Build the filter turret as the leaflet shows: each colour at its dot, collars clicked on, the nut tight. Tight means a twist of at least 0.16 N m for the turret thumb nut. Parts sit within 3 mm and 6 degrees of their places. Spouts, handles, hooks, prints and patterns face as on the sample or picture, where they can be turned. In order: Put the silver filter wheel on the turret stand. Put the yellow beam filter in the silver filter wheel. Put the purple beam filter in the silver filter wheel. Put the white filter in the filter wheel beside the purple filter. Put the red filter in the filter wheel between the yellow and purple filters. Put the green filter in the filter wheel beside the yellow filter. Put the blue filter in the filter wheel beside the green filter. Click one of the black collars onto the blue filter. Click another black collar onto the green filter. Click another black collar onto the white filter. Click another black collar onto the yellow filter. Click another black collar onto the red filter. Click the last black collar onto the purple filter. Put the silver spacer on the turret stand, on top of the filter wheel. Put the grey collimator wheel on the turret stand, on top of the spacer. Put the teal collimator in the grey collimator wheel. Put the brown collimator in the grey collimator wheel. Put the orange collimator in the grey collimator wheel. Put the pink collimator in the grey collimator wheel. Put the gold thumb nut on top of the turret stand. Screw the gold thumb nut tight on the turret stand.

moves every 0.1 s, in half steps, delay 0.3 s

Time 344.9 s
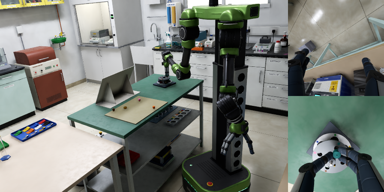C522 R542685844500600500497500400010t500486645i512514646m488512646e570657750 L597681497488593465597519516126t500575645i512426647m488426647e613656590

R502498500
hold
hold
R500500500
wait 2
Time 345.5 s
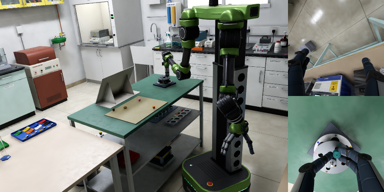C522 R543685844500600501496501400010t500486645i512514646m488512646e571657750 L597681497488593465597519516126t500575645i512426647m488426647e613656590

hold
R505500497
R507502495
R507506495
R504510499
R502518500
R502524500t500507498i500494498m500494498
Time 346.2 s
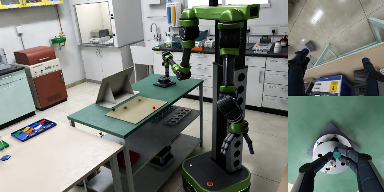C522 R543686844500600501496501400010t500486645i512514646m488512646e571657749 L597681497488593465597519516126t500575645i512426647m488426647e613656590

R502520500t500502499i500498499m500498499
R502510500t500499500i500501500m500501500
Rt500498500i500502500m500502500
Rt500497500i500503500m500503500
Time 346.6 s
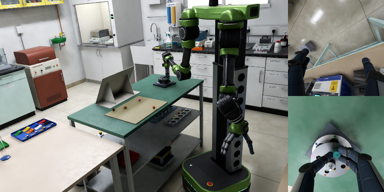C522 R543689844500600501496501400010t500485645i512514646m488513646e571658748 L597681497488593465597519516126t500575645i512426647m488426647e613656590

hold
hold
Rm500502500
Rt500499500i500501500
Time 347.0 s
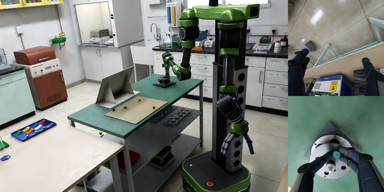C522 R543690844500600501496501400016t500483645i512516646m488515646e571658748 L597681497488593465597519516126t500575645i512426647m488426647e613656590

R502490500
R500474498
R483464481500498500500
R456468449500496500500
R429482420500492500500
R412494403498490500500m500501500
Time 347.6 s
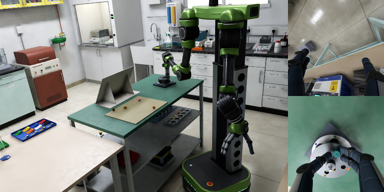C522 R543688844500600501496501400019t500481645i512518646m488517646e571658748 L597681497488593465597519516126t500575645i512426647m488426647e613656590

R405502395498490500500
R403506393498488500500
R403508393500486502500
R403508393500486502500
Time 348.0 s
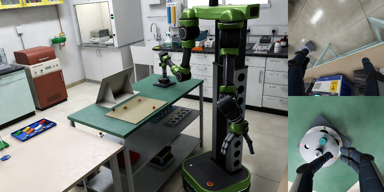C522 R535685835500600501499501400020t500481645i512518646m488517646e570659743 L597681497488593465597519516126t500575645i512426647m488426647e613656590

R403508393498484502500
R403508393498484500500
R404508391498484500500
R404510391498484500500
